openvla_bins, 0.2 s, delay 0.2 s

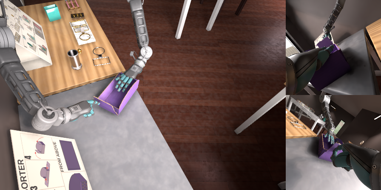R -254 89 856, 18 41 90, 76 -64 14, 0, tips 32 78 94, 29 109 121, 6 40 64, -10 38 59. L -99 -52 1056, -30 82 49, 40 -35 84, 29, tips 55 -105 74, 27 -143 97, 4 -153 102, -17 -145 98. Base. Camera 1607, 7 -58 -81

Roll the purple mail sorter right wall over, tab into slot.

127 127 128 128 128 128 0 128 128 128 128 128 128 128 128 128 128 128 128 128 127 128 128 128 128 81 128 128 128 128 128 128 128 128 128 128 128 128 128 128 128
